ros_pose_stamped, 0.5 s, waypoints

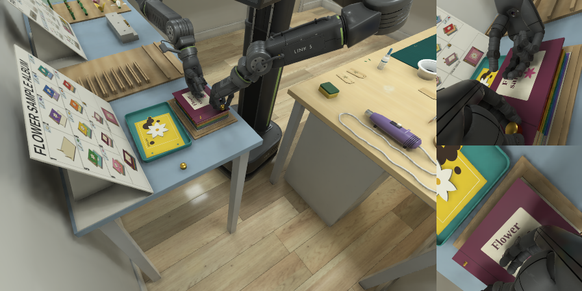R 450 164 885, 23 95 -22, -5 -21 -98, 18, tips 13 24 104, 20 55 105, 5 54 105, -8 34 56, -18 33 50. L 425 242 860, -2 1 -100, -68 73 2, 9, tips 12 -27 104, 20 -48 105, 5 -50 105, -9 -36 47, -18 -35 43. Base. Camera 845 656 1368, -45 -46 -77, -72 69 1
right_pose: {position: {x: 0.4497, y: 0.1641, z: 0.8854}, orientation: {x: -0.775, y: 0.093, z: -0.075, w: 0.621}}
right_gripper: {position: 0.0177}
right_thumb: {thumb_x: 0.0127, thumb_y: 0.0243, thumb_z: 0.1044}
right_index: {index_x: 0.0196, index_y: 0.0548, index_z: 0.1054}
right_middle: {middle_x: 0.0049, middle_y: 0.0543, middle_z: 0.1054}
right_ring: {ring_x: -0.0084, ring_y: 0.0340, ring_z: 0.0558}
right_little: {little_x: -0.0176, little_y: 0.0332, little_z: 0.0497}
left_pose: {position: {x: 0.4250, y: 0.2416, z: 0.8598}, orientation: {x: 0.368, y: -0.930, z: -0.008, w: 0.005}}
left_gripper: {position: 0.0090}
left_thumb: {thumb_x: 0.0122, thumb_y: -0.0273, thumb_z: 0.1045}
left_index: {index_x: 0.0198, index_y: -0.0481, index_z: 0.1054}
left_middle: {middle_x: 0.0051, middle_y: -0.0498, middle_z: 0.1054}
left_ring: {ring_x: -0.0088, ring_y: -0.0361, ring_z: 0.0467}
left_little: {little_x: -0.0185, little_y: -0.0354, little_z: 0.0430}
base: {forward: 0.0000, left: 0.0000, turn_left: 0.000}

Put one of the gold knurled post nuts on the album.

right_pose: {position: {x: 0.4502, y: 0.1636, z: 0.8815}, orientation: {x: -0.772, y: 0.092, z: -0.077, w: 0.624}}
right_gripper: {position: 0.0219}
right_thumb: {thumb_x: 0.0128, thumb_y: 0.0246, thumb_z: 0.1044}
right_index: {index_x: 0.0196, index_y: 0.0557, index_z: 0.1054}
right_middle: {middle_x: 0.0052, middle_y: 0.0618, middle_z: 0.1064}
right_little: {little_x: -0.0179, little_y: 0.0332, little_z: 0.0495}
left_pose: {position: {x: 0.4273, y: 0.2430, z: 0.8590}, orientation: {x: -0.159, y: -0.987, z: 0.001, w: 0.002}}
left_gripper: {position: 0.0000}
left_thumb: {thumb_x: 0.0130, thumb_y: -0.0401, thumb_z: 0.1002}
left_index: {index_x: 0.0186, index_y: -0.0410, index_z: 0.1021}
left_middle: {middle_x: 0.0045, middle_y: -0.0424, middle_z: 0.1028}
left_ring: {ring_x: -0.0089, ring_y: -0.0363, ring_z: 0.0463}
left_little: {little_x: -0.0179, little_y: -0.0345, little_z: 0.0430}
